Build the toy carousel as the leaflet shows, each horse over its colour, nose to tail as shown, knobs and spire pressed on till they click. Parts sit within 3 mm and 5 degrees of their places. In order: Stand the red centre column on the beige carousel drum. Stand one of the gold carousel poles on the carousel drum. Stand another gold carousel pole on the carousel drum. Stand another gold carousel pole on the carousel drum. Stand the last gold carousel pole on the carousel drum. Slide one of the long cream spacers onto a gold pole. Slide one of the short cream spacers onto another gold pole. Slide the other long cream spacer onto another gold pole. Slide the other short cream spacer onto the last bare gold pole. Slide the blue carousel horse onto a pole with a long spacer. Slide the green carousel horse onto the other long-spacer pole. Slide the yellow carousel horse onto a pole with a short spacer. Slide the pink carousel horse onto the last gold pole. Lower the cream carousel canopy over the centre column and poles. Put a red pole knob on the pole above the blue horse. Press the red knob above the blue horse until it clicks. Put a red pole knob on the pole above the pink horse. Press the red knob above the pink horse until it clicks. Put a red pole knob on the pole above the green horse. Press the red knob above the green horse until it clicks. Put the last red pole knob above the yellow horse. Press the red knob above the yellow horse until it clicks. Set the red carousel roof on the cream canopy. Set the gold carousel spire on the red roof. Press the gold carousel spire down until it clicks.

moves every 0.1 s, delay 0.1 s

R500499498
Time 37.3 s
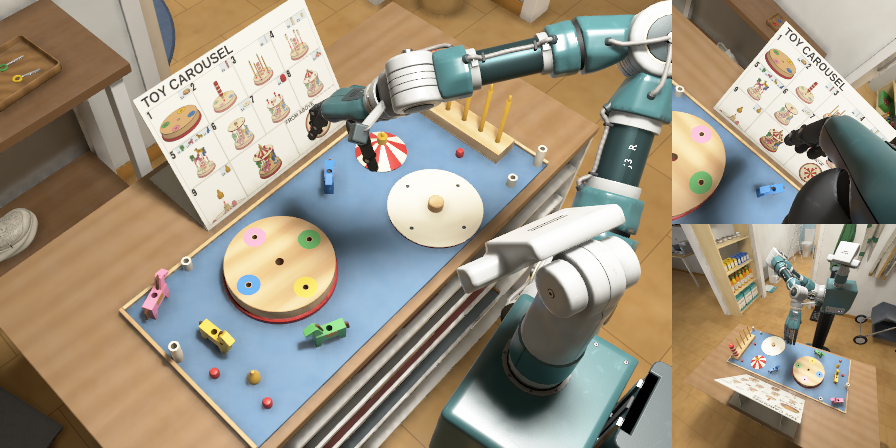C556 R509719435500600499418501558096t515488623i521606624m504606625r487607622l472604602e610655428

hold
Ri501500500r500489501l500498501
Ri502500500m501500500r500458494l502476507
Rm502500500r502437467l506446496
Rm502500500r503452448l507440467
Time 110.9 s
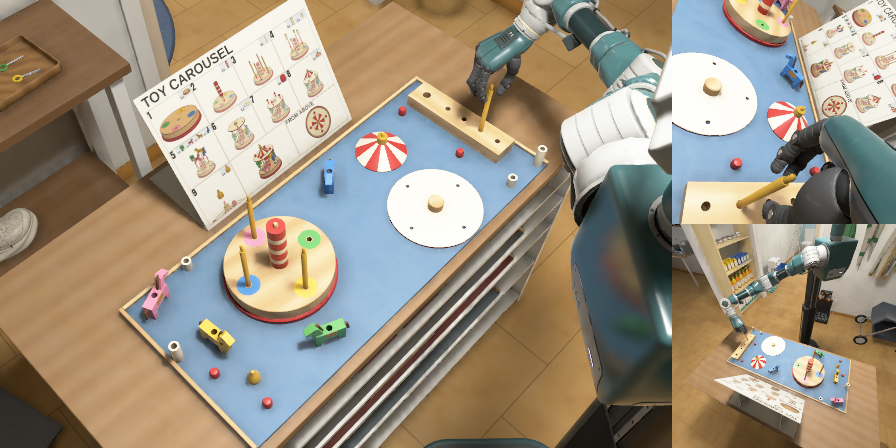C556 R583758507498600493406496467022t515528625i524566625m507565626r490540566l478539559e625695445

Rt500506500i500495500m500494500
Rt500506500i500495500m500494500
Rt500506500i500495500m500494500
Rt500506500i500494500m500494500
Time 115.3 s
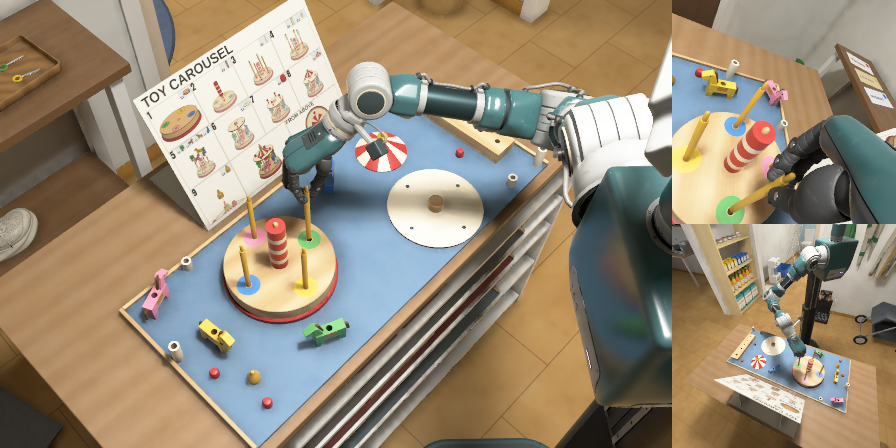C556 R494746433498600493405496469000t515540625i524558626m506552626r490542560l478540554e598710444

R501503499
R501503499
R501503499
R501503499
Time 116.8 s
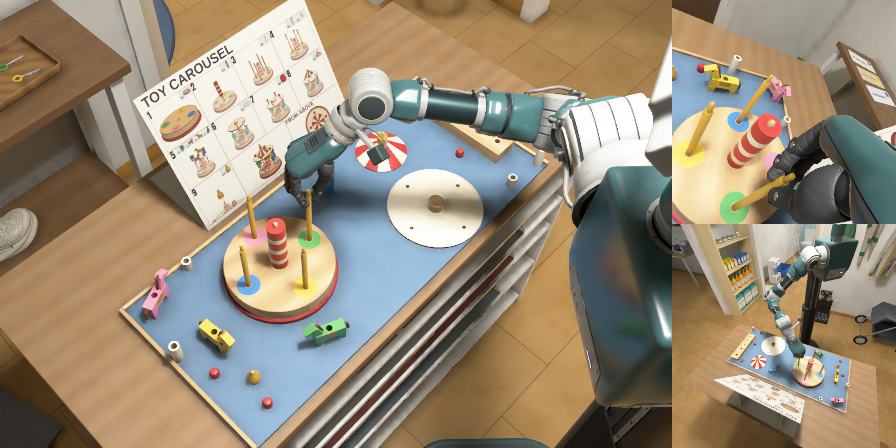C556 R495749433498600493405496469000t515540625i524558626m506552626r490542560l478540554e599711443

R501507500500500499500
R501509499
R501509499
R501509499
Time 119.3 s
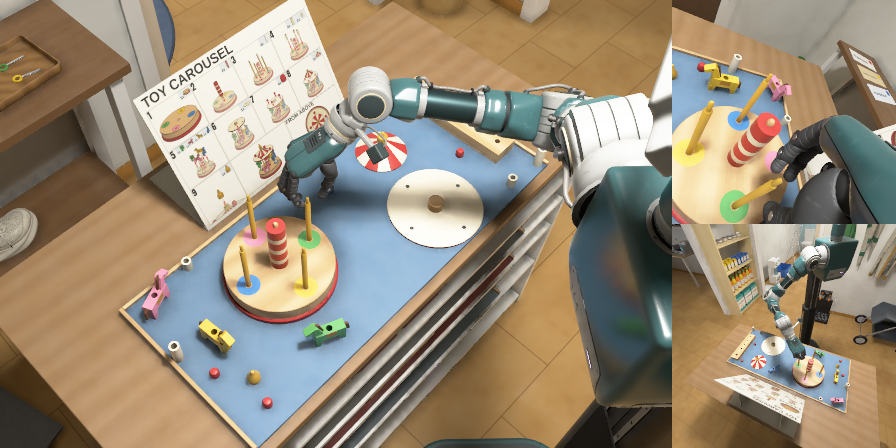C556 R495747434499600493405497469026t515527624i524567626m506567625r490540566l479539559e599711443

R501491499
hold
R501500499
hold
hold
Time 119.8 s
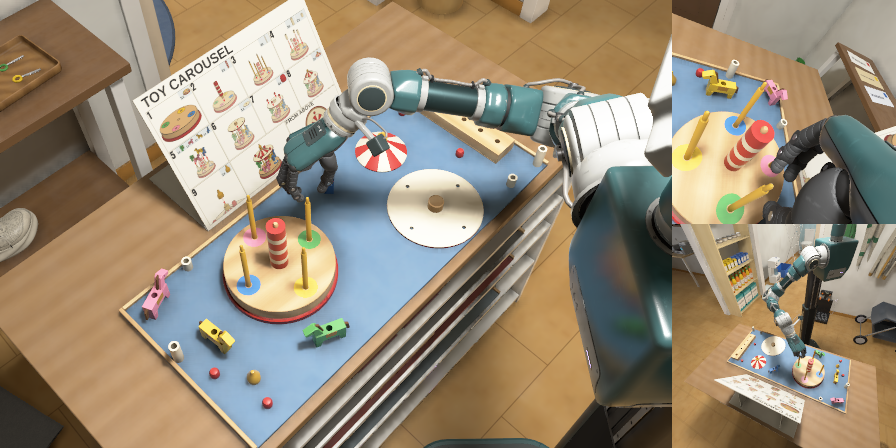C556 R495744434499600493405497469026t515527624i524567626m506567625r490540566l479539559e598709445

hold
Rt500496501i499505501m500496498
Rt500485502i497518502m499484486
Rt500472501i497529500m499477468
Rt501469498i494530497m500483458
Rt501477497i494520496m501495468
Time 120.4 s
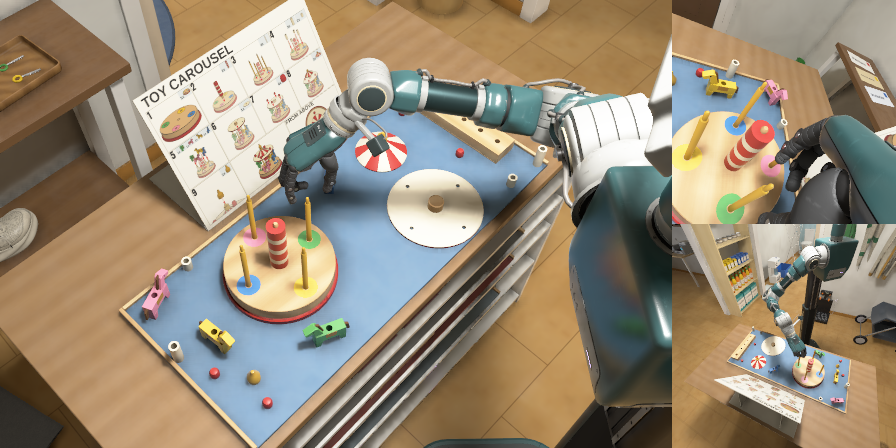C556 R495744434499600493405497469042t514511626i521586628m505549608r490540566l479539559e598709445

Rm501500485
Ri498502499m500500495
Rm500500498
R499499497t500502501i500498501
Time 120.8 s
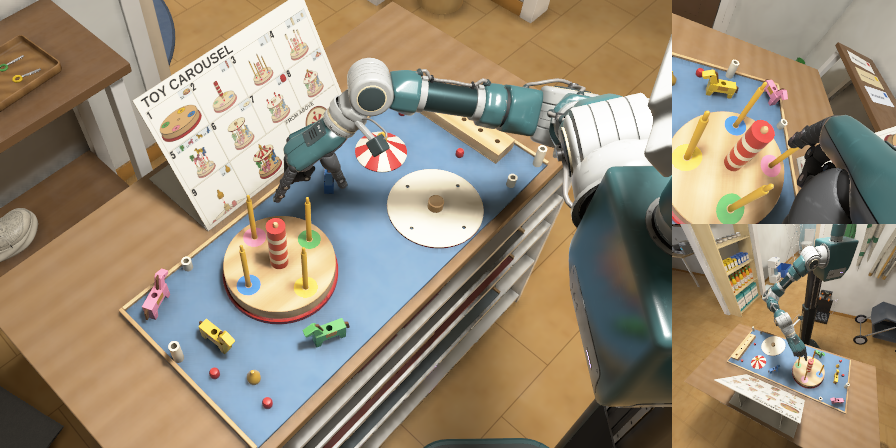C556 R495744434499600493405497469071t515488623i515605624m506543575r490540566l479539559e598709445

R491496490499503500500t500508501i500493501
R482492481497506500500t500512501i500489501
R472489471496508500500t500513501i500488501
R466488465496509499500i500492499
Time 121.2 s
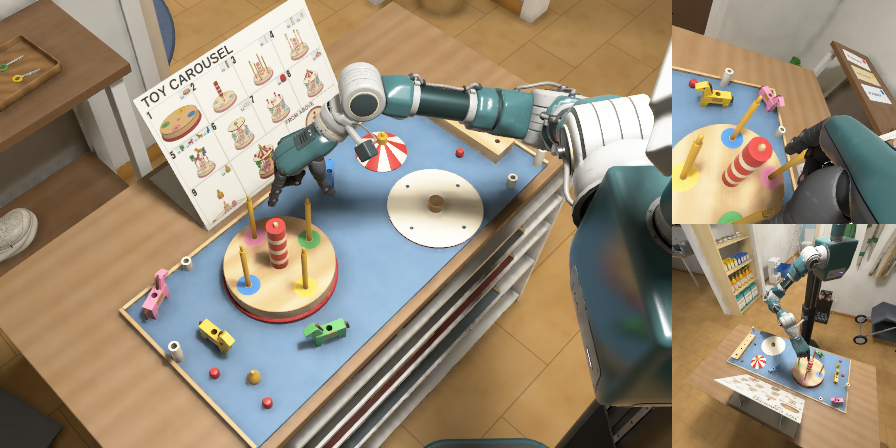C556 R489742428499599490403496475057t515497624i515595626m506544575r490540566l479539559e594711444

R463491462495511499500i500491499
R462496461494512500500t500503498i500490499
R462502461494512500500t500508499i500488500
R463508461494512500500t500510499i500487500
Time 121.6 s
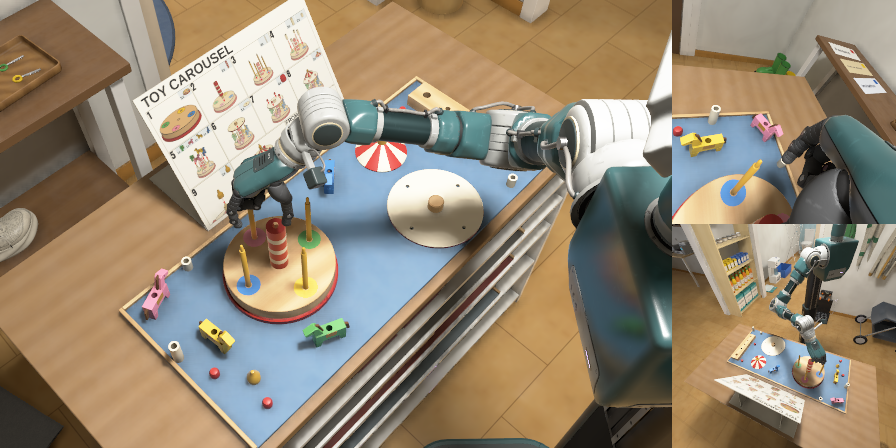C556 R473739411499598482400497491042t516506625i515582625m506544575r490540566l479539559e577716439

R465515462495513501500t500511500i500495500
R466522464495513501500t500511500i500496500
R469528467494512501500t499500500
R471533470495511501500t500501500i500494500m500500497r500501498l500501498
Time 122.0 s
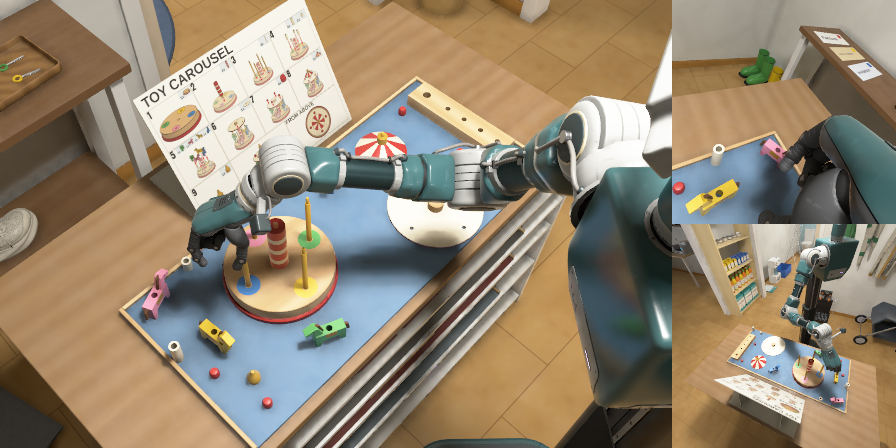C556 R455748393495596473401498512024t515519624i516573625m506544575r490540566l479539559e561725420

R473537471495511501500t500502500i500498500m500500499r500500501l500500501
R474538472495511502500t500505500m500500501r500500501l500500501
R477537475496510502500t500501500
R479533478497509501500t500504499i500495499m500500499r500500499l500500499
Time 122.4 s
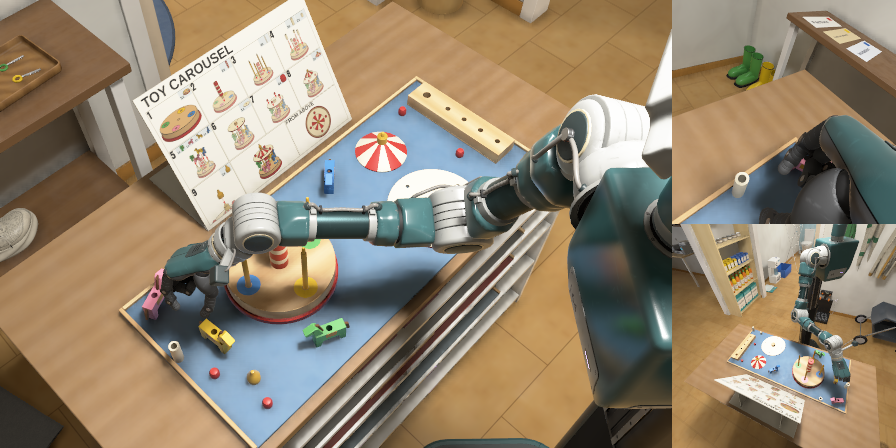C556 R444762382490594467403499526021t515521624i516571625m506544574r490540566l479539560e556728407

R484527483497507501500t500502500i499500500m500500501r499500500l501500500e487499480
R490519488498505501500t500503500i500498500m500500499e490497493
R496510495499503501500t500500501i500502501m500500501r500500501e495497500
R500503498
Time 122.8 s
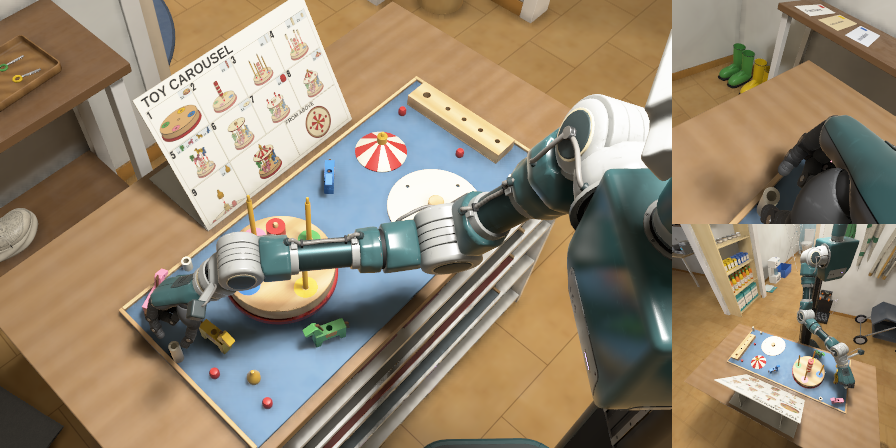C556 R437772375487593465406500535018t515523624i515569625m506543574r490540566l479539560e550728399

hold
hold
R502507499500501499500
R502515499
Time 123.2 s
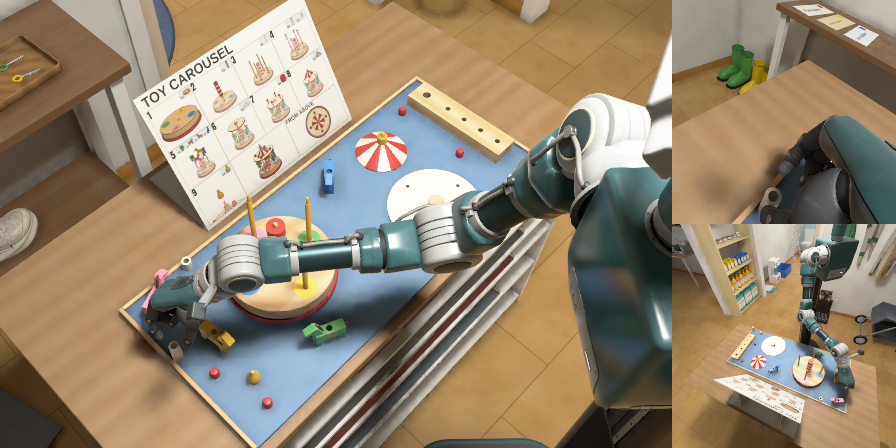C556 R437773375486592464406500535019t515523625i516570626m506543574r490540566l479539560e550728399

R502517499499501500500
R502515499
R502512500
R501508500
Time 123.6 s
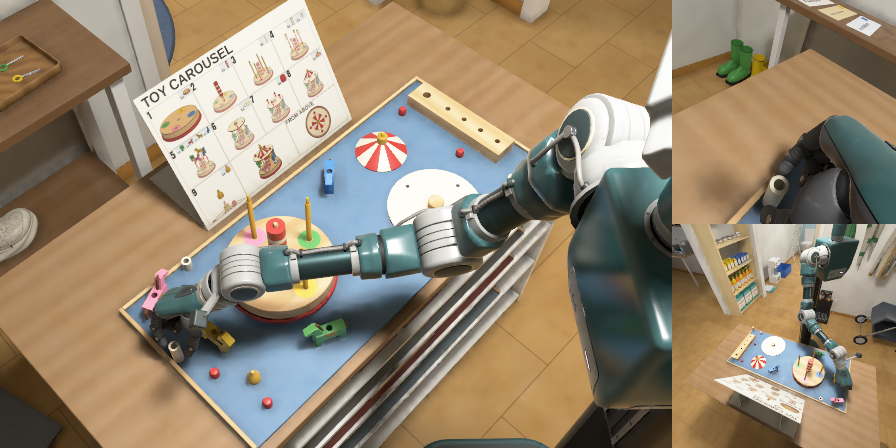C556 R438780375486592463407501536019t515523625i516570626m506543574r490540566l479539560e550728397

R501504499
R501501499
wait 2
Rt500504500i500495500
Rt500507500i500493500
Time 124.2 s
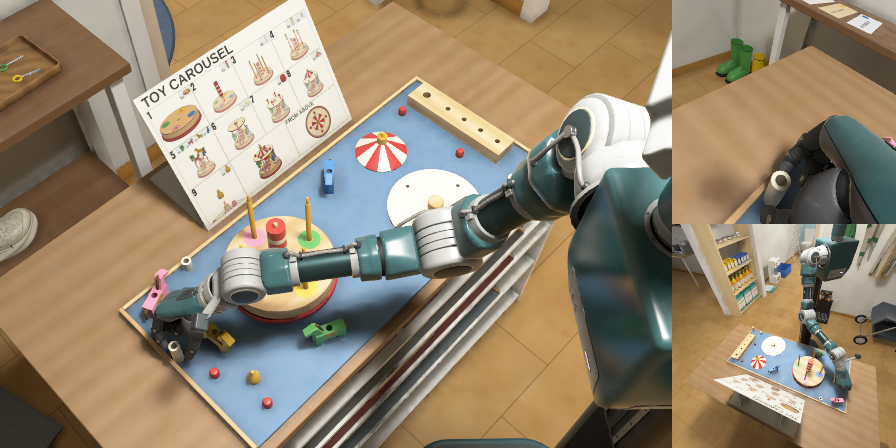C556 R438782375486592464407501536019t515523625i516570626m506543574r490540566l479539560e550728397

Ri500493500
Rt500506500i500493500
Rt499505500i500493500
Rt500506499i501492499
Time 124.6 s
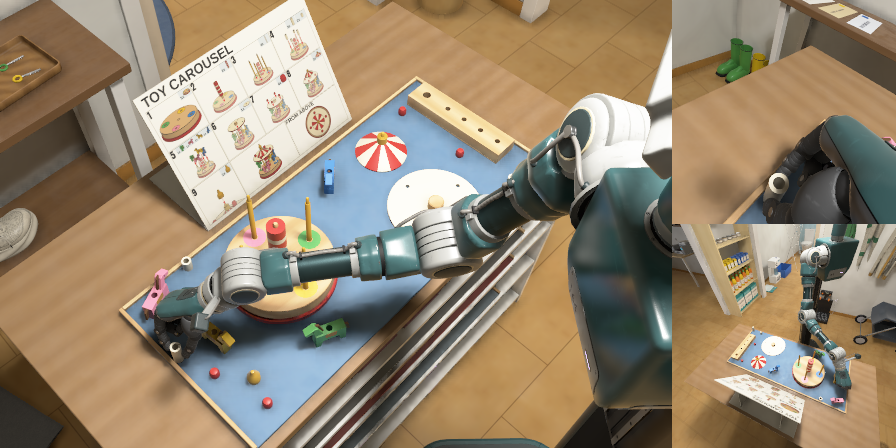C556 R438782375486592464407501536008t515530625i516562626m506543574r490540566l479539560e550728397

Rt500504499i501494498m500500499r500500499l500500499
Rt501505498i501494498m500500497r500500497l500500498
Rl500500497
Ri500495498m500500497r500500497
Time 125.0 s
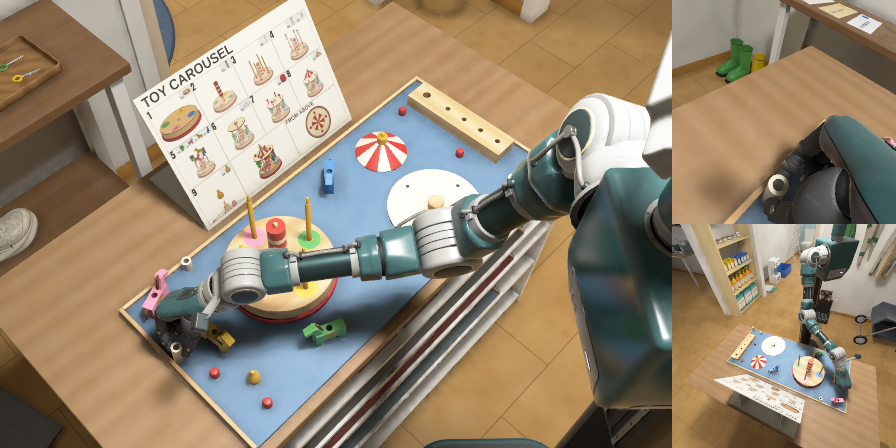C556 R438782375486592464407501536006t515530625i516560626m506544573r490540565l479539559e550728397

R501497499m500500497r500501498l500501498
R503486501500499500500
R506473504500498500500
R513465513500494500500
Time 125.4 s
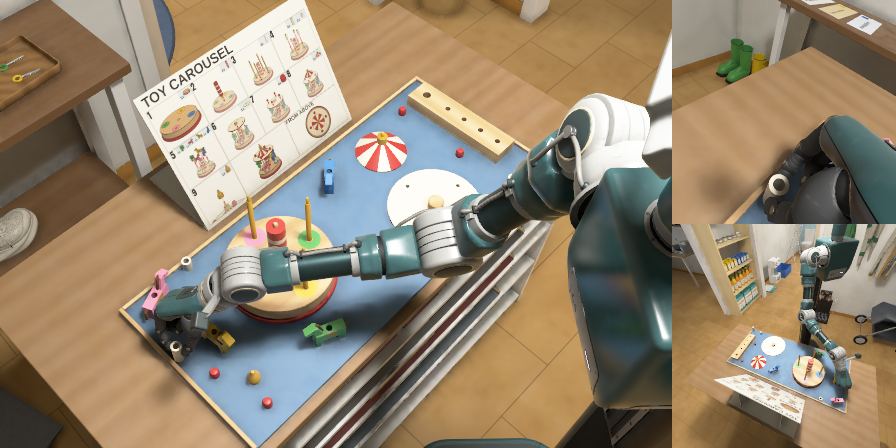C556 R438780375487592464407501536006t515530624i516560626m506544570r490541562l479540556e550729398

R520463521500491499500m500500499r500501499l500500499
R525462526500489499500
R526461526500487500500
R527461527499487500500
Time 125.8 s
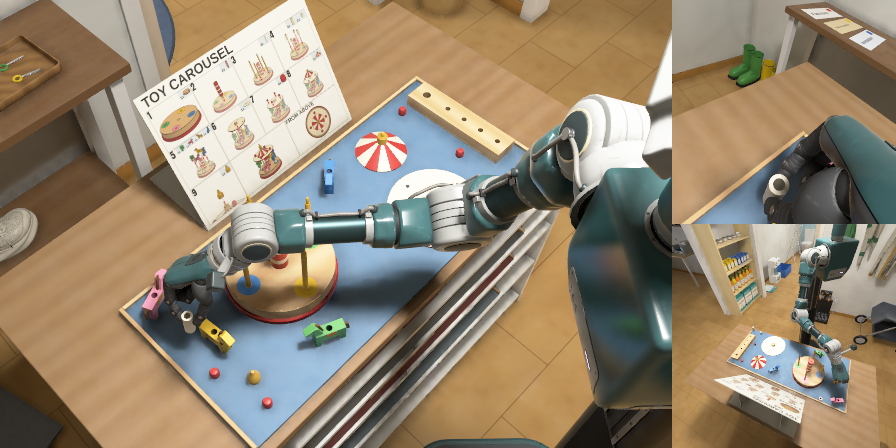C556 R445764384491592463403501525006t515531624i516560626m506544569r490541561l478540555e556727410

R527460527499487499500
R527460527499487499500
R526461527499487500500
R524463526499488500500
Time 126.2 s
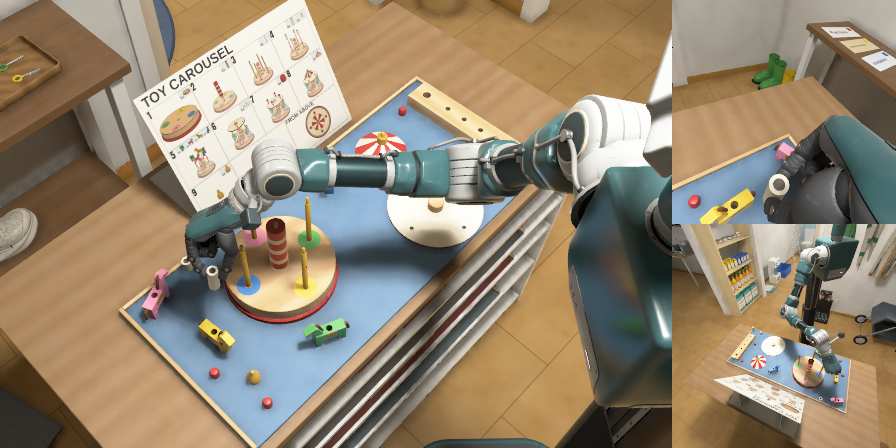C556 R457748396498592461400500506006t515531624i516560626m506544569r490542561l478540555e563721427

R522468523500489499500
R517482516500491499500
R511496510500492499500
R505502504
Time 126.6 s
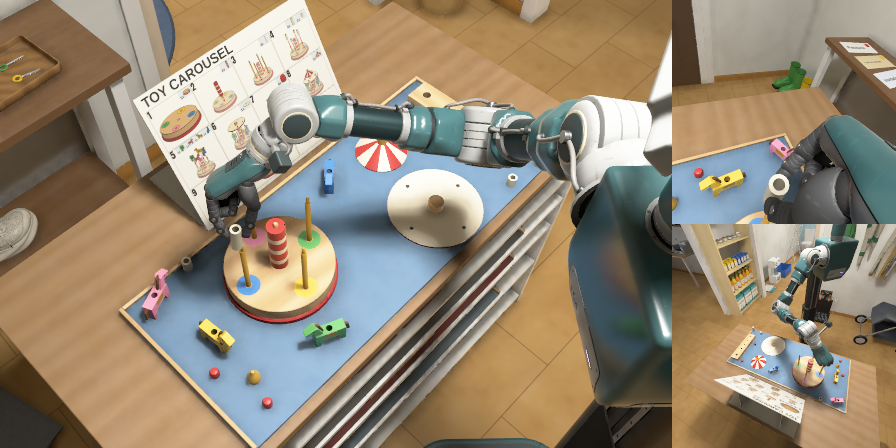C556 R466735406504592462400500490006t515531624i516560626m506544569r490542561l478540555e567714439

hold
hold
hold
R500502499500500497500
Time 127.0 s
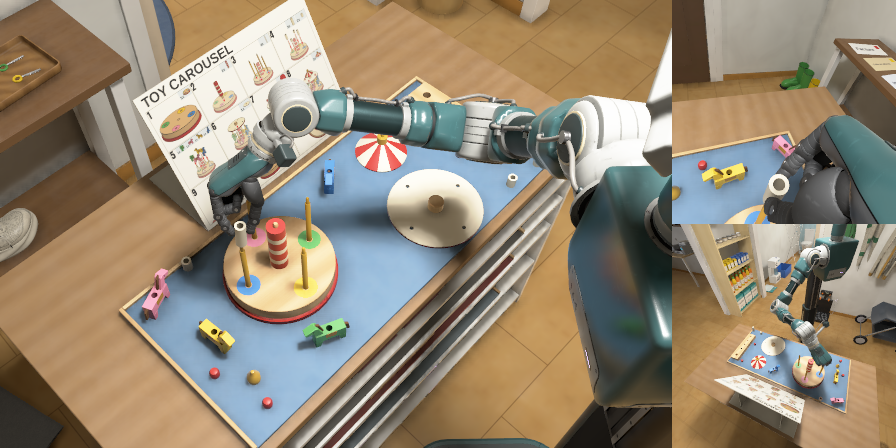C556 R467736408506592462401501486006t515531624i516560626m506544569r490542561l478540555e568713440

R498506499500500495500
R497510499500500496500
R500514499
R502513499
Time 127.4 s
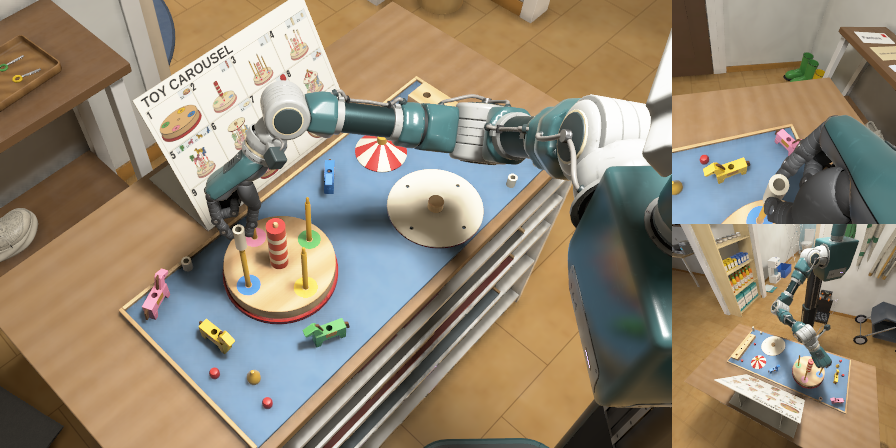C556 R466740407511592462401506486006t515531624i516560626m506544569r490542561l478540555e565713439

R502510499
R501506499
hold
hold
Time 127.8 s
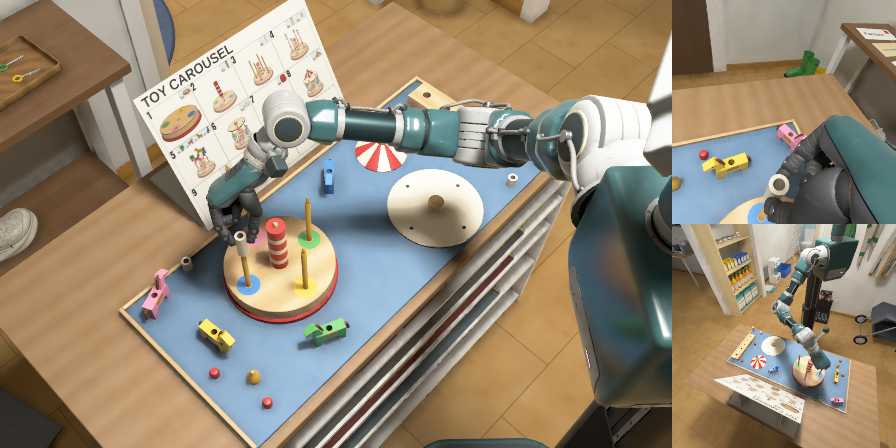C556 R466744407511592462401506486006t515531624i516560626m506544569r490542561l478540555e566714438

hold
R502512499t502505499i500496499
R502527499
R502536499
R501537500
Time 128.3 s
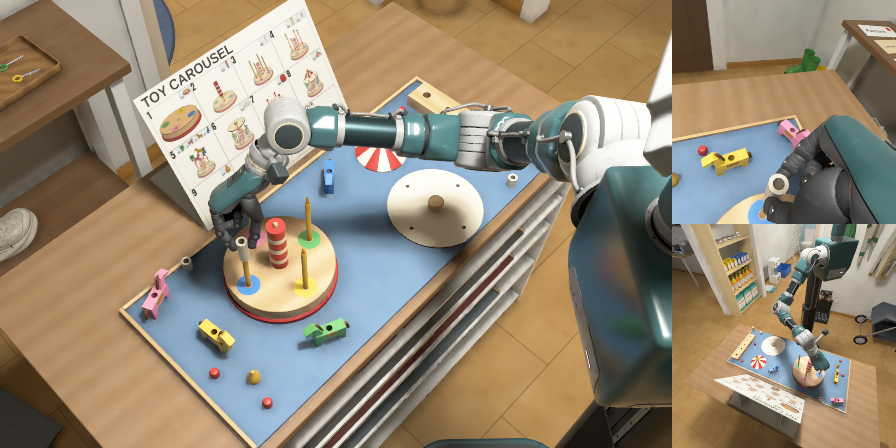C556 R466749407511592461401506486006t516531624i515560626m506544569r490542561l478540555e567715436

R501537499
R502534499
R502526499
R502518500
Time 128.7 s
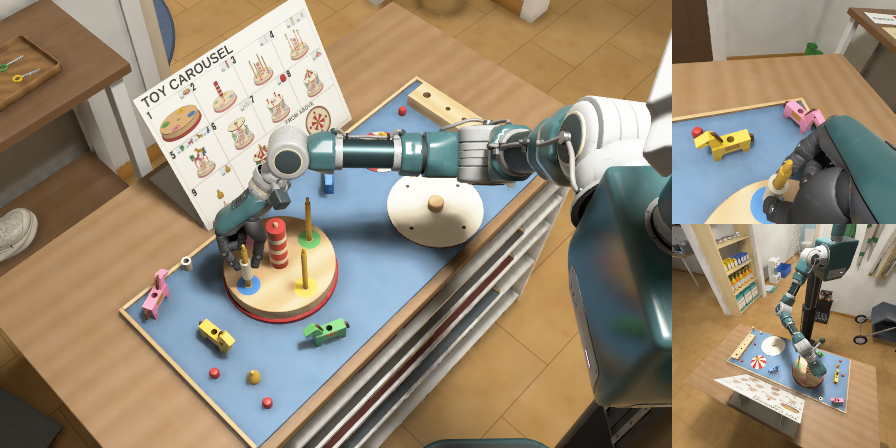C556 R466765407511591461401506486006t516531624i515560626m506544569r490542561l478540555e567719432

R501512500
R501509499
R501505499
hold
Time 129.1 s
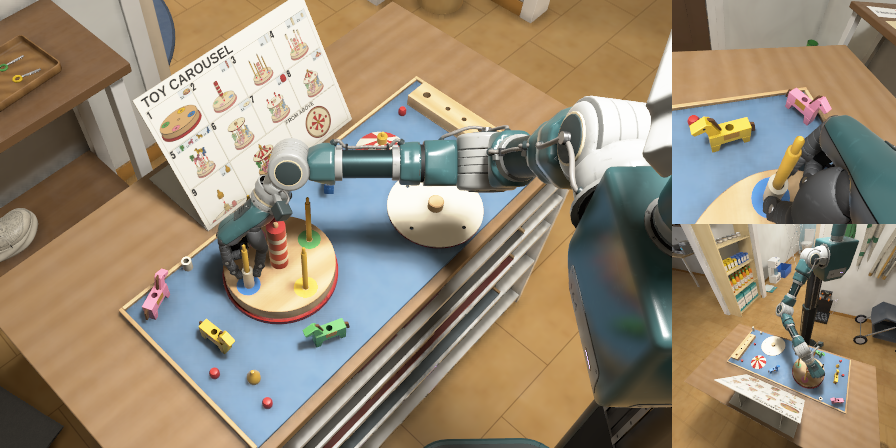C556 R466772407511591461401506486006t516531624i515560626m506544569r490542561l478540555e567720430

R502500499
hold
Rt499504499
Rt500501500i500499500
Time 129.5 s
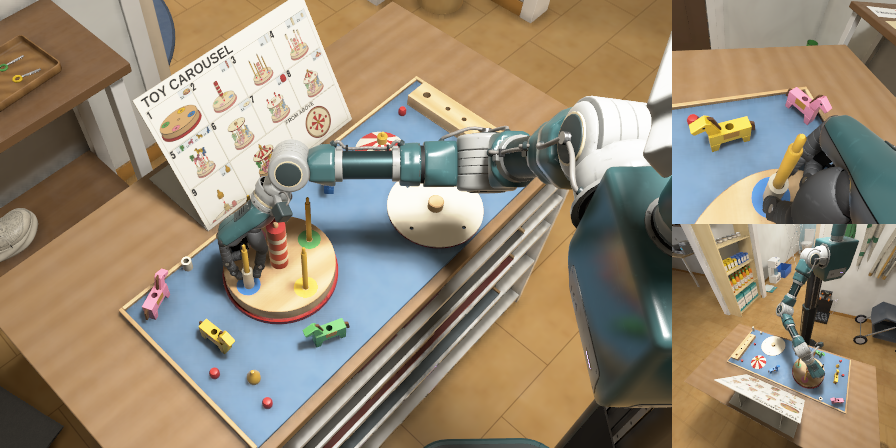C556 R466772407511592461401506486006t516531624i515560626m506544569r490542561l478540555e567720430

Rt500499500i500501500
Rt500498500i500501500
Rt500498500i500502500
Rt500497500i499502500
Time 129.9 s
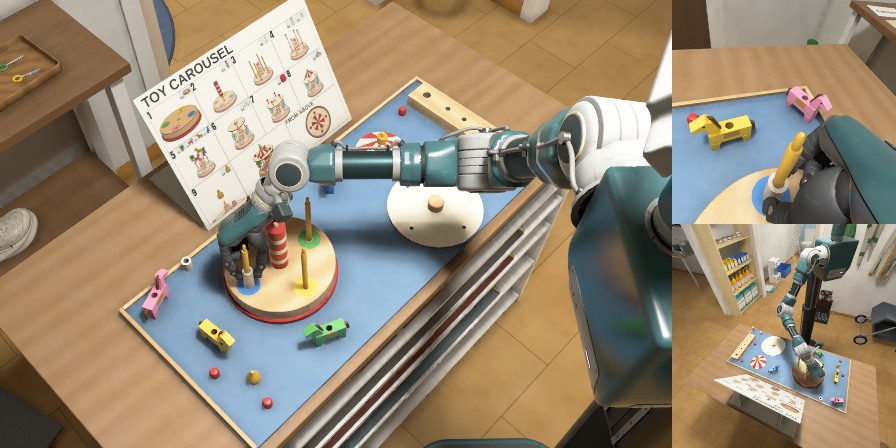C556 R466772408511592461401506486009t516529624i515562626m506544569r490542561l478540555e567720430

Rt500495500i499507499m500500501r500500501l500500501
Rt500493500i500509499m500500502r500500502l500500502
Rt499496500i500507500m500500502r500499503l501499503
Ri500503500m500500502r500499503
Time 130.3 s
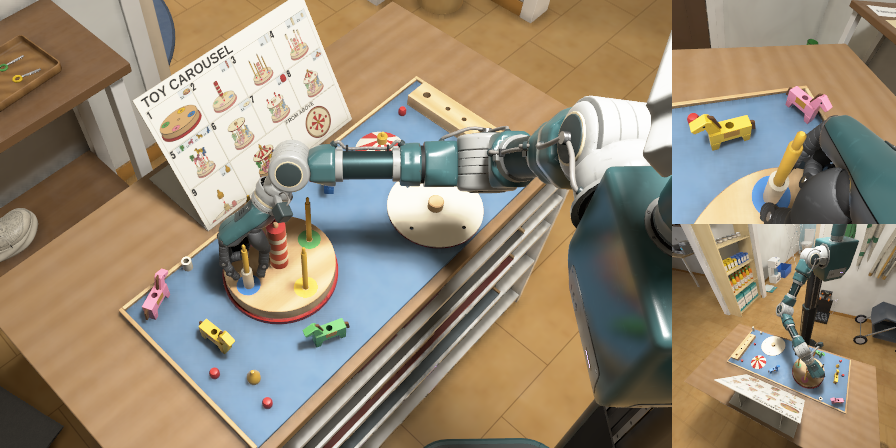C556 R466772408511592461401506486019t516523625i515570625m506544570r490541562l478540557e567720430

R501497499m500500502r500499503l500500502
R501486499m500500502
R501472499m500500502l500500501
R501460499m500500502
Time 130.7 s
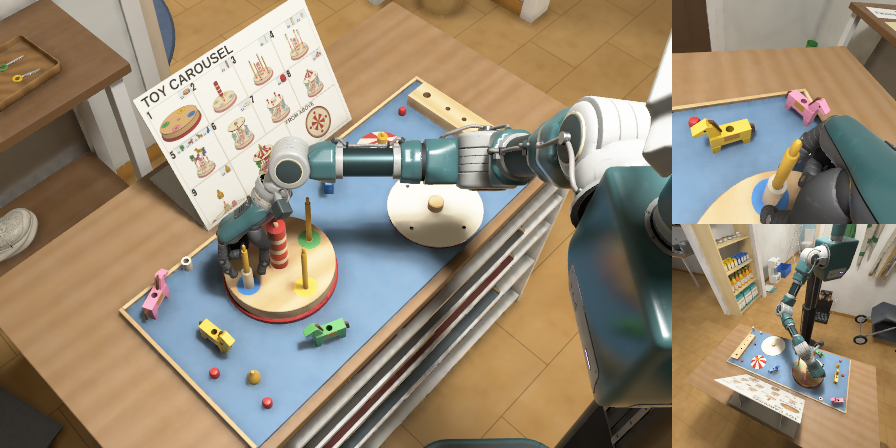C556 R466768408511592461401506486020t515523625i515571625m507544572r490540566l478539559e568720431

R501453499i500499500
R504449500
R511452503500501500500
R527469511500503500500
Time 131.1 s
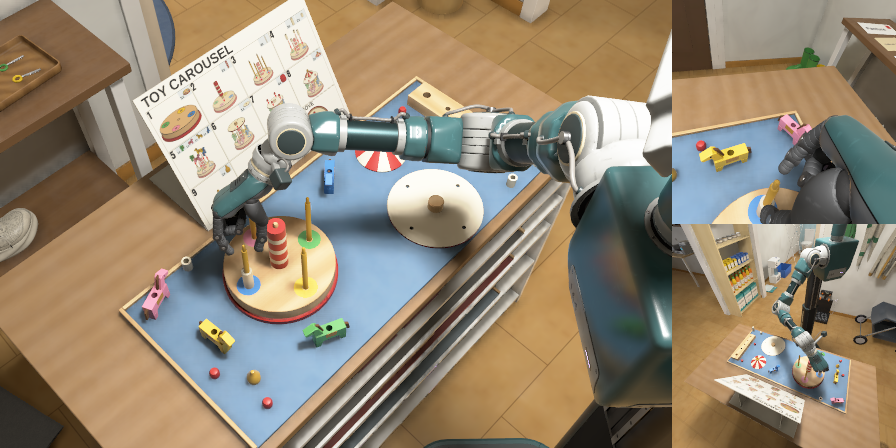C556 R468748408511592462401506487020t515523625i515571625m507544574r490540566l479539559e568715437

R542487519499504500500e543494515
R550496523499505501500e552495511
R551497523500505501500e554493507
R550497522500505500500e552492502
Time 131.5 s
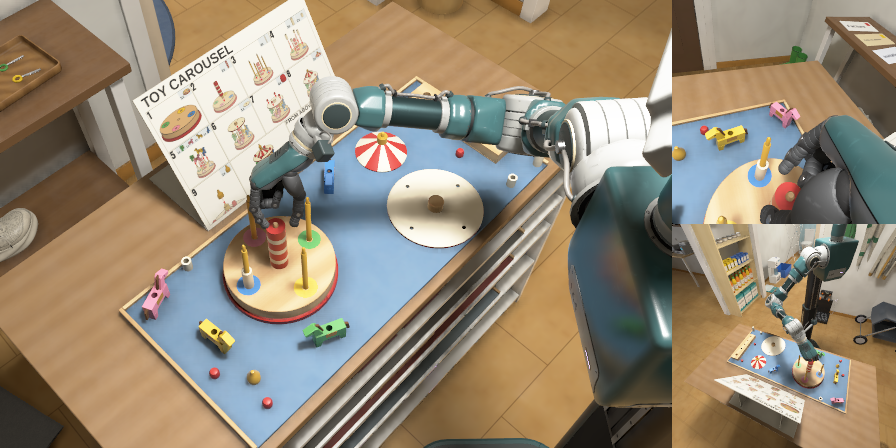C556 R485743417507592461400505494020t515523625i515571625m507544574r490540566l479539559e584712443

R549498522500505500500e551494496
R548498523500505500500
R549499524500506500500
R550501524500506500500
